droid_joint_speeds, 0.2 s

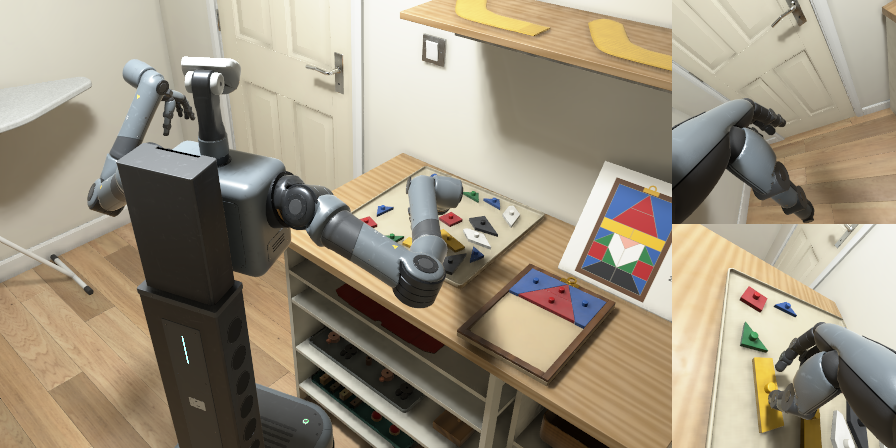R joints -32 72 23 130 87 -58 -20, 418 -372 51, -1 -1 -100, 77 64 -1, 14, tips 17 25 123, 25 67 125, 6 44 75, -13 40 66. L joints 8 49 31 131 58 -108 16, 450 426 228, 0 0 -100, -100 0 0, 96, tips 17 13 122, 29 -106 123, 6 -107 125, -18 -107 121. Torso joints 575. Base. Camera -999 -796 1105, 74 36 -57, 42 -91 -3

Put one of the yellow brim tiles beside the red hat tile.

[0.02, -0.02, -0.14, -0.05, -0.07, 0.08, -0.06, 0.93, -0.001, 0.025, 0.000, -0.006, -0.023, 0.000, 0.000, 0.000, 0.000, 0.000, 0.000, 0.000, 0.00, 0.00, 0.00, 0.00, 0.00, 0.00, 0.00, 0.00, 0.000, 0.000, 0.000, 0.000, 0.000, 0.000, 0.000, 0.000, 0.000, 0.000, 0.000, 0.000, 0.000, 0.000, 0.000, 0.00]
